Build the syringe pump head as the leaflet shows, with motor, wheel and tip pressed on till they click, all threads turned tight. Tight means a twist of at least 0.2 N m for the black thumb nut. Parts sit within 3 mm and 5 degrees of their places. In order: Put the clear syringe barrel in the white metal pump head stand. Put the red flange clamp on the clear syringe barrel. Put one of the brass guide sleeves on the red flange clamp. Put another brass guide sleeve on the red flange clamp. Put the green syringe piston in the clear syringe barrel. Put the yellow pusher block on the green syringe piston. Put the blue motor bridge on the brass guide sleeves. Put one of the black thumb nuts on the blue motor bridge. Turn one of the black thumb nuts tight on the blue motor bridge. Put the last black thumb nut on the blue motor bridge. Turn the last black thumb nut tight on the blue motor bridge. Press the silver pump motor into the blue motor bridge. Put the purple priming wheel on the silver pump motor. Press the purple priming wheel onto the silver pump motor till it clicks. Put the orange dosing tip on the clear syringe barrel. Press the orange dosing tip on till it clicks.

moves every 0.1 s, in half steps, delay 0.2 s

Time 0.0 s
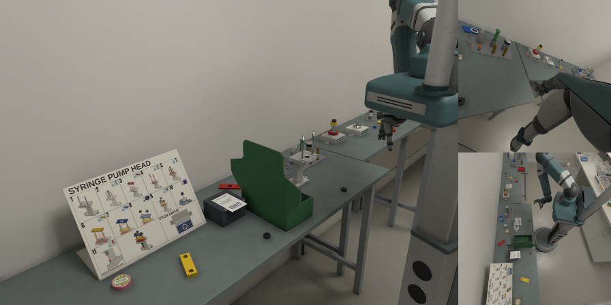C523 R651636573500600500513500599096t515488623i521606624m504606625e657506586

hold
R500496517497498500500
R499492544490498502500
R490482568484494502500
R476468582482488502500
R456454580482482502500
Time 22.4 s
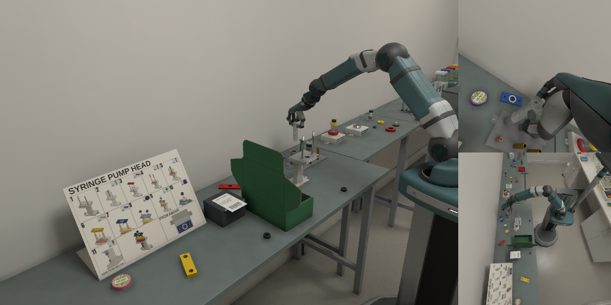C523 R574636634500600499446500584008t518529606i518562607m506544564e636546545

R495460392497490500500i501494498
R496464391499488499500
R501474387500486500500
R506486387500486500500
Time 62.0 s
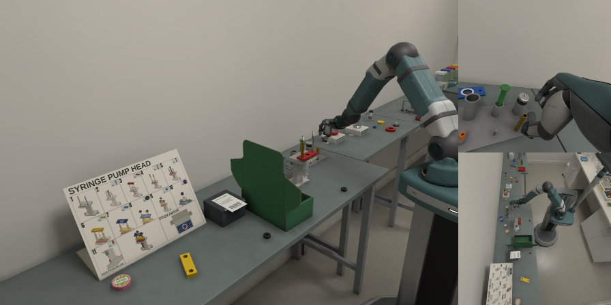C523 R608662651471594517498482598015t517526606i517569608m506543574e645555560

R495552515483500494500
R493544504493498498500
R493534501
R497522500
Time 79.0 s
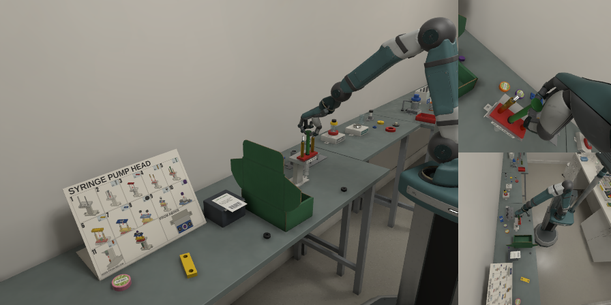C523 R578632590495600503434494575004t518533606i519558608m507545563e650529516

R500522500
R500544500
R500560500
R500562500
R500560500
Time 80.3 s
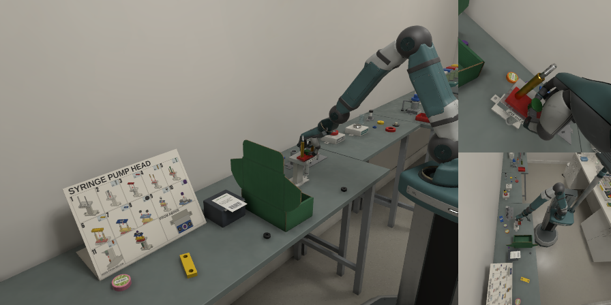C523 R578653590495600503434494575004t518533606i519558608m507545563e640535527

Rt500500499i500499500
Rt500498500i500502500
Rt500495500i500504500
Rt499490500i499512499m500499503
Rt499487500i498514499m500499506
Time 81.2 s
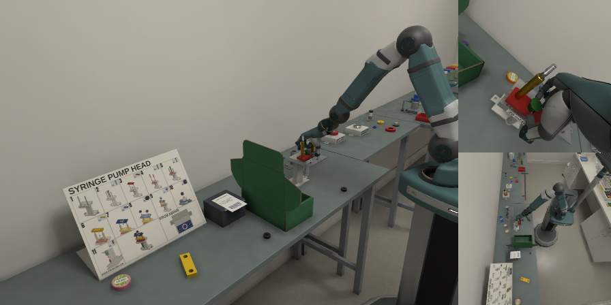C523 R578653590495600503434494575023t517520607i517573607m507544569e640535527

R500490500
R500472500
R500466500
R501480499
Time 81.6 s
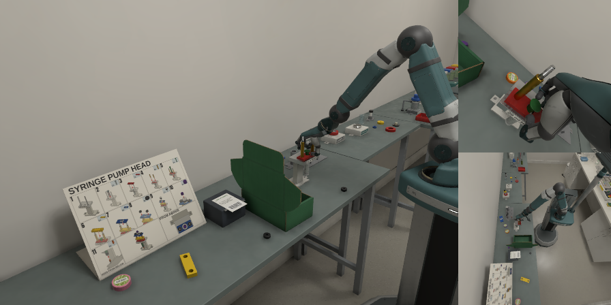C523 R578651590495600503434495575023t517521606i517573608m506544574e641534526

hold
hold
hold
hold
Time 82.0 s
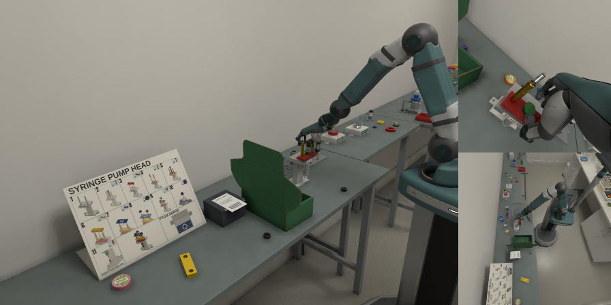C523 R578648590495600503434495575023t517521606i517573608m506544574e642533524

R495472489504500504500t498492504i498509505
R491444476507498510500t499488512i498517516
R486422459510494513500t499483516i499517516
R480416447511492514500t502488512
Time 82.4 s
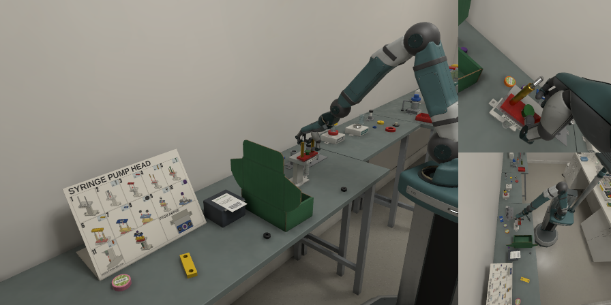C523 R577643588492600506434490575034t516514612i515583616m506544574e646531520

R474416437509490516500t500493506
R470422427509488516500t501498502
R469432417509484516500t500499501
R467442410508482514500t499499500
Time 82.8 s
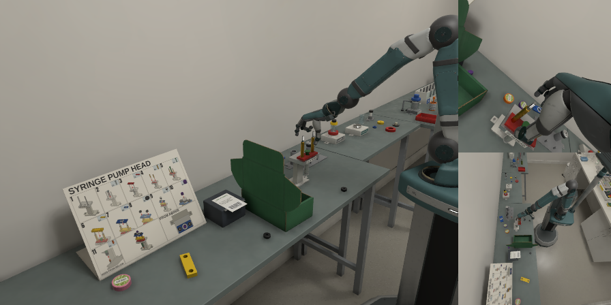C523 R572625576480597512431477569051t516502624i515592625m506544574e657527506

R465452404505480514500
R461462400505478514500
R458472397504476513500
R456478395504474513500
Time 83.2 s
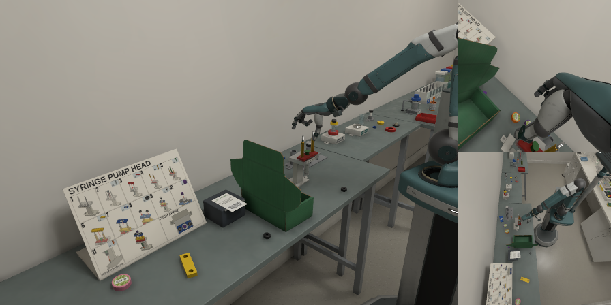C523 R565615557468594514425466557052t515501624i515592625m506544574e667526497

R456486395502474511500
R455492394502472511500
R451496395501472510500
R448502395501472510500
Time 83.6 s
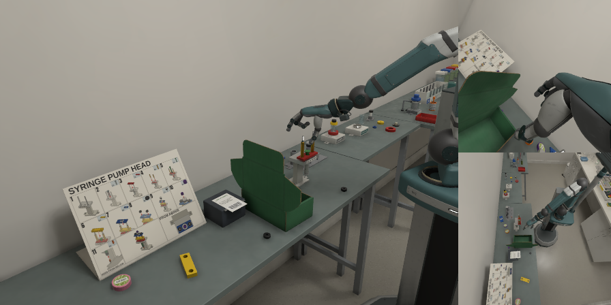C523 R557611536458590509419458541052t515501624i515592625m506544574e671526496

R442508398501474510500
R439514401500474508500
R434520406500476508500
R428526412500478508500
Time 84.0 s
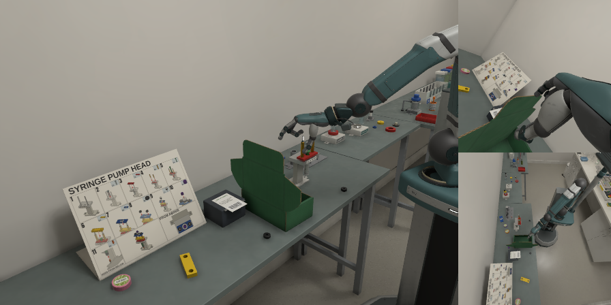C523 R546612516452587502416453525052t515501624i515592625m506544574e665526499

R423532418501480507500
R420536424501482507500
R416542431501484507500
R413546437503486506500
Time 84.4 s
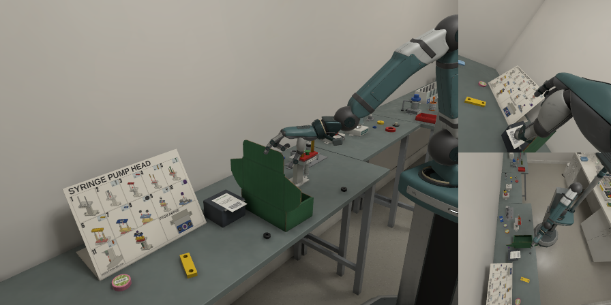C523 R531617500447585496415448512052t515501624i515592625m506544574e648528499

R411550444501488504500
R411552449501490504500
R409554456501492504500
R408556460504492504500
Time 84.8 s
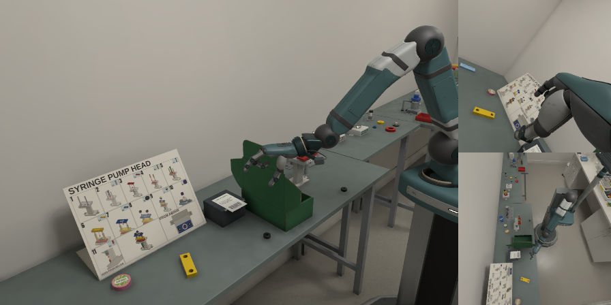C523 R513627488445583492416445504052t515501624i515592625m506544574e627535497

R408558463504492504500
R408558466503494503500
R407560472503496503500
R409562473504496502500
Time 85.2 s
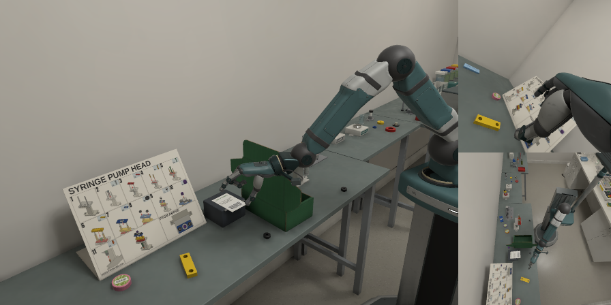C523 R494638480444582491417444498052t515501624i515592625m506544574e608548494

R407562475504496502500
R406562476504496502500
R407562477
R409564479504498502500
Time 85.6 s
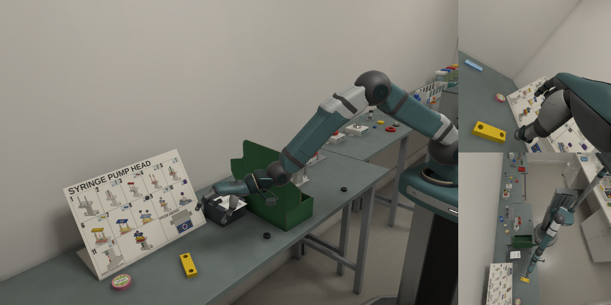C523 R475650474444582492418443494052t515501624i515592625m506544574e594565491

R410562480504498502500
R414560482504498502500
R428550485503498503500
R447540490
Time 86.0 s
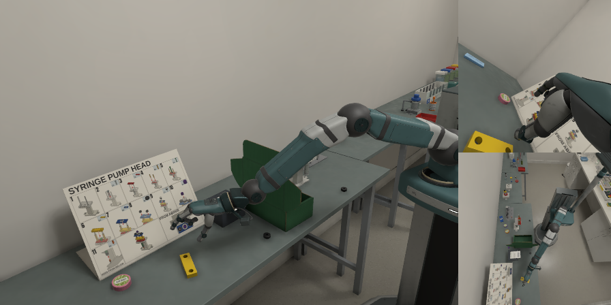C523 R456661469444582492418443491052t515501624i515592625m506544574e584589489

R472524496501500501500
R490510501
hold
hold
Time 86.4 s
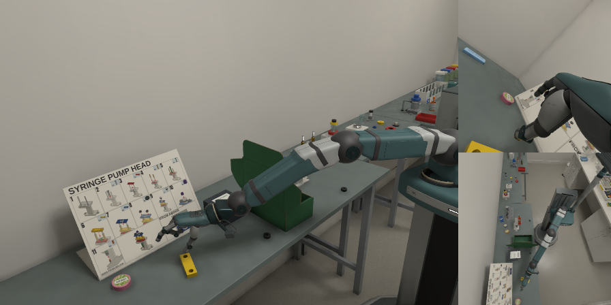C523 R449666467443582493419443490052t515501624i515592625m506544574e581603488

hold
hold
R504518502
R506536503
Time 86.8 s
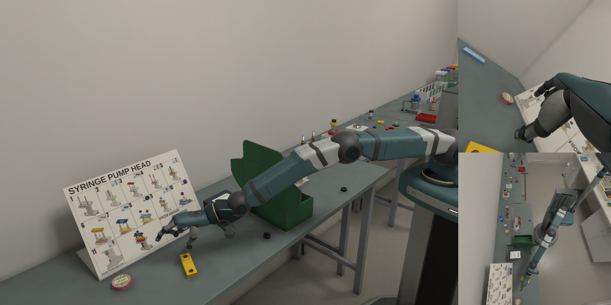C523 R449667468443582493419443490052t515501624i515592625m506544574e581603488

R505546506
R505544506
R506538503
R503530500
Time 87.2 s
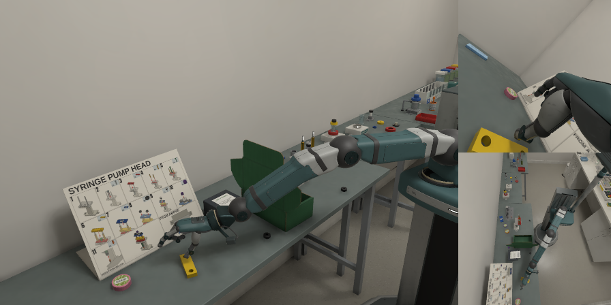C523 R450675469443582493419443490052t515501624i515592625m506544574e581608488

R510518496
R523508492
R536506486500498500500t500497500
R546504484t500495500
